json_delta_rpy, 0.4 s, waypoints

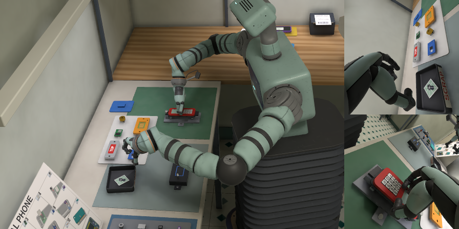R 378 -196 853, 0 -1 -100, 26 96 -1, 15, tips 12 19 88, 15 56 88, 5 37 59. L 606 154 944, 37 -7 -93, -39 89 -22, 31, tips 13 -10 91, 13 -69 91, 5 -37 62. Base. Camera 499 1518 2096, -4 -81 -59, -99 11 -9

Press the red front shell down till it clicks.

{"right": {"position": {"x": 1.9, "y": 1.8, "z": 7.4}, "rotation": {"roll": 0.4, "pitch": 0.3, "yaw": 0.2}, "grip": 0.31, "thumb": {"thumb_x": -0.5, "thumb_y": -6.8, "thumb_z": 3.5}, "index": {"index_x": -1.9, "index_y": 10.4, "index_z": 3.7}, "middle": {"middle_x": 0.0, "middle_y": 0.0, "middle_z": 2.6}}, "left": {"position": {"x": 2.8, "y": 0.4, "z": -1.2}, "rotation": {"roll": 0.1, "pitch": 0.1, "yaw": 0.0}, "grip": 0.39, "thumb": {"thumb_x": 0.4, "thumb_y": 0.2, "thumb_z": -0.1}, "index": {"index_x": -0.1, "index_y": -0.1, "index_z": 0.0}, "middle": {"middle_x": 0.0, "middle_y": 0.0, "middle_z": 0.1}}, "base": {"forward": 0.2, "left": 0.1, "turn_left": 0.0}}
